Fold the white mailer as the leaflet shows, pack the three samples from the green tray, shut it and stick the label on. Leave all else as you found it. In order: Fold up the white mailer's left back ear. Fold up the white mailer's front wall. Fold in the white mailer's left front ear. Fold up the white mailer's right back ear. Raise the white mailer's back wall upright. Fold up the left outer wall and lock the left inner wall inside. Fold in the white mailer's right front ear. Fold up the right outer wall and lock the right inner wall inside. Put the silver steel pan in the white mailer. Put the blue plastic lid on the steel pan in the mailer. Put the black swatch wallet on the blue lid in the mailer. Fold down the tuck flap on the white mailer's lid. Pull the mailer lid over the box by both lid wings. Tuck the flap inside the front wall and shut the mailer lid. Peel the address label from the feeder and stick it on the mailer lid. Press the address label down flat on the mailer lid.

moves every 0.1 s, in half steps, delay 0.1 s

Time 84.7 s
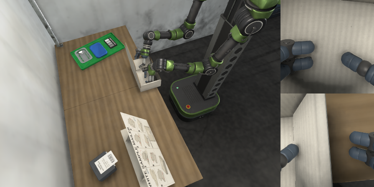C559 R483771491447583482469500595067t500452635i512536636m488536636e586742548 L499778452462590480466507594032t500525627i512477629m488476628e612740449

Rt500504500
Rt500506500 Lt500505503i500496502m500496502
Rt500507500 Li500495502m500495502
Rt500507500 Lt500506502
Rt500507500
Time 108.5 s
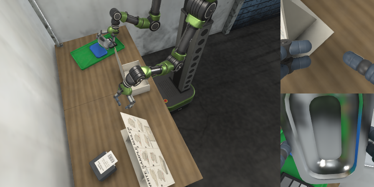C559 R417739525424559474439421502102t500441646i512560647m488560647e519733568 L463736372484575435411518542040t500529630i512472631m488472631e549727450

R575498510596418529500
R572500509598418524500
R572502509597416519500
R570502510595414516500
R568502511592410511500
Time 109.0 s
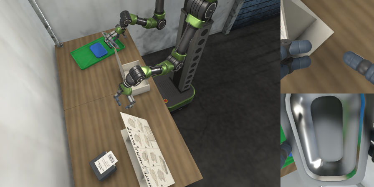C559 R431739527427562470477436426101t500441646i512559647m488559647e531734573 L463736372484575435411518542040t500529630i512472631m488472631e549727450

R567504510589406506500
R566504511586404498500
R565506509583400493500
R562508508577398487500
R559510508571396481500
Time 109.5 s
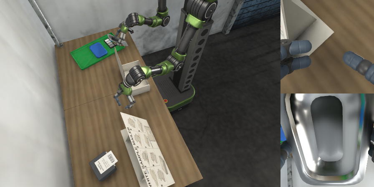C559 R445740528445578470536490407101t500441646i512559647m488559647e539733581 L463736372484575435411518542040t500529630i512472631m488472630e549727450

R559510508567394475500
R556512507561392466500
R554512506557392459500
R547514504550398455500
R534508502535424466500
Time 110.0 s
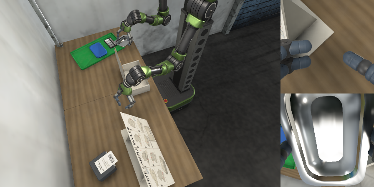C559 R457743529481596482590510457101t500441646i512559647m488559647e540733582 L463736372484575435411518542040t500529630i512472631m488472631e549727450

hold
R509500504
hold
hold
hold
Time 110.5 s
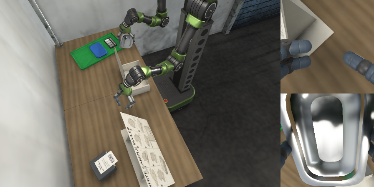C559 R461745530499600494599500490101t500441646i512559647m488559647e537734578 L463736372484575435411518542040t500529630i512472631m488472631e549727450

R516500454500492500500
R529502406500484500500
R539502367500476500500
R545504354500474500500
R546502348500474500500
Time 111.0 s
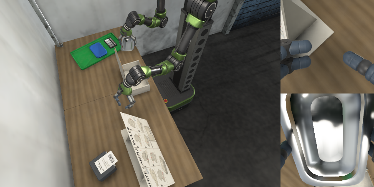C559 R465745519499600495600500496101t500441646i512559647m488559647e533734576 L463736372484575435411518542040t500529630i512472631m488472630e549727450

R548504347499474498500
R548502347499472498500
R546502348499472498500
R545502349497472499500
R541504347497474499500
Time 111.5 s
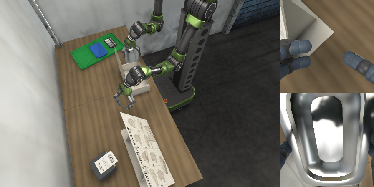C559 R474746489501600496599500515101t500441646i512559647m488559647e524733561 L463736372484575435411518542040t500529630i512472631m488472631e549727450

R530508349497476499500
R517514355498480501500
R502530379498484501500
R489548408497488499500
R485568446
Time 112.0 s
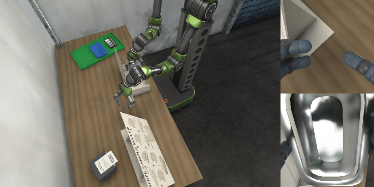C559 R479749459501600496595500530101t500441646i512559647m488559647e520729542 L463736372484575435411518542040t500529630i512472631m488472631e549727450

R486580474
R490584492
R494582501
R498568504
R499552503
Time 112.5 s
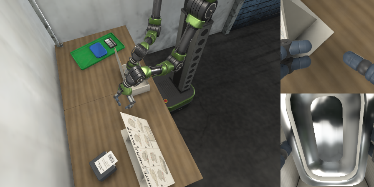C559 R477764452502600495594500533101t500441646i512559647m488559647e519728540 L463736372484575435411518542040t500529630i512472631m488472630e549727450

R499532503t500514501i500490501
Rt500510501i500493501m500492502
Rt500503501i500497501m500497501
Rt500499500i500501500m500501500
Rt500498500i500502500m500502500
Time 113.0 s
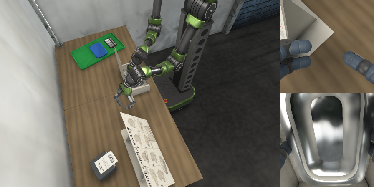C559 R476771452502600495594500533102t500441646i512559647m488560647e519728542 L463736372484575436411518542040t500529630i512472631m488472630e549727450

Rt500498500i500502500m500503500
Ri500502500m500502500
Rt500496500i500504500m500503500
R501500502t500496500i500504500m500503500
Rt500496500
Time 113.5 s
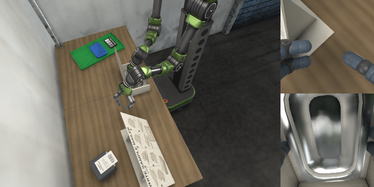C559 R476771452502600495594500533109t500437646i512563647m488563647e519728542 L463736372484575435411518542040t500529630i512472631m488472631e549727450

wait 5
R500498504
hold
hold
hold
R502466503
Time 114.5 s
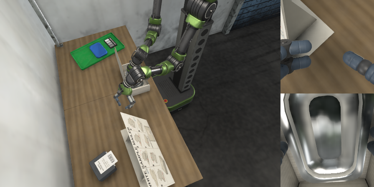C559 R476771452502600495594500533116t500433646i512566647m488566647e519728542 L463736372484575435411518542040t500529630i512472631m488472630e549727450

R502432503
R504402502
R505394508t500497500i500502500m500503500
R516400540
R523412575t500497500i500503500m500503500
